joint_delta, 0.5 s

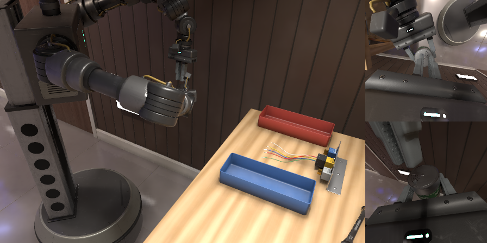R joints 85 45 -118 113 6 6 -108, 511 -69 864, 22 91 -35, 97 -23 0, 59. L joints 113 -9 -107 75 -67 36 -139, 499 -83 945, -13 -13 -98, -68 74 -1, 13. Torso joints 633. Camera 259 -1140 1448, 19 81 -55, 97 -23 0

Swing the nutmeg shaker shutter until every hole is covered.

R499499502499501499500496 L500488495493499501496500
